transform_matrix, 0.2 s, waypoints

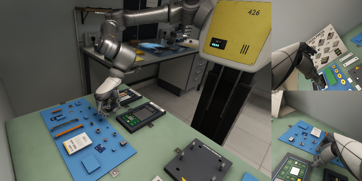R 593 -181 844, -8 18 -98, 99 -7 -9, 4, tips 17 36 122, 18 66 125, 7 47 80, -11 43 71. L 589 306 1112, 0 0 -100, -100 0 0, 104, tips 9 10 133, 25 -112 135, 7 -113 135, -11 -113 131. Base. Camera 850 219 1229, -60 -63 -50, -75 65 7
right matrix: 0.086 0.993 -0.077 0.593 0.980 -0.070 0.185 -0.181 0.178 -0.091 -0.980 0.844; gripper: 0.004; thumb: 0.017 0.036 0.122; index: 0.018 0.066 0.125; middle: 0.007 0.047 0.080; ring: -0.011 0.043 0.071
left matrix: 0.000 -1.000 -0.002 0.589 -1.000 0.000 -0.001 0.306 0.001 0.002 -1.000 1.112; gripper: 0.104; thumb: 0.009 0.010 0.133; index: 0.025 -0.112 0.135; middle: 0.007 -0.113 0.135; ring: -0.011 -0.113 0.131
base: 0.000 0.000 0.000

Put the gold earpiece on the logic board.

right matrix: 0.091 0.996 -0.010 0.624 0.978 -0.087 0.191 -0.209 0.189 -0.027 -0.982 0.842; index: 0.018 0.066 0.124; ring: -0.011 0.044 0.071
